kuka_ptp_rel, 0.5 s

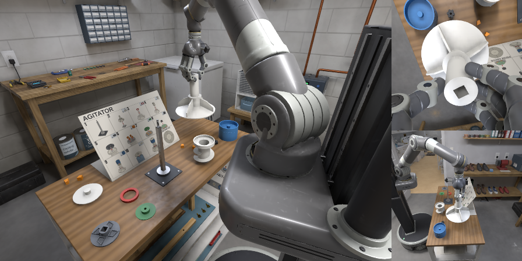R joints 45 42 -15 64 -15 90 -141, 473 -537 345, 2 1 -100, 57 82 2, 42, tips 0 -29 175, 30 20 175, 0 37 179, -30 20 175. Torso joints 796. Base. Camera 104 422 605, 31 -81 -49, -94 -35 -1

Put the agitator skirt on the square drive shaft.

PTP_REL {A1 -6.68, A2 -16.78, A3 -1.18, A4 17.86, A5 -2.34, A6 -1.65, A7 8.39}
GRIP(26.4)
SET_thumb({thumb_x 0.0, thumb_y 1.5, thumb_z -0.9})
